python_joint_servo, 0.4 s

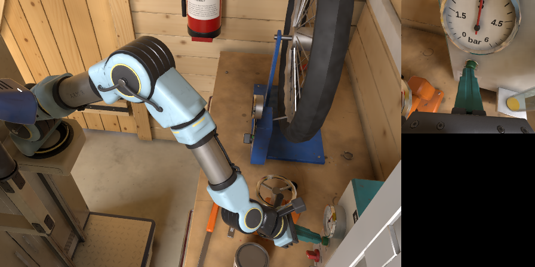R joints 100 52 -13 93 117 34 49, 5 -865 928, 16 -78 -61, -98 -20 0, 0. Torso joints 698. Camera -390 -639 1715, 66 9 -74, 13 -99 -1
arm.servo_j([1.753, 0.901, -0.230, 1.627, 2.035, 0.594, 0.847])
arm.gripper.move(0.000)
torso.move(0.698)

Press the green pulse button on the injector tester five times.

arm.servo_j([1.755, 0.924, -0.221, 1.572, 1.999, 0.573, 0.893])
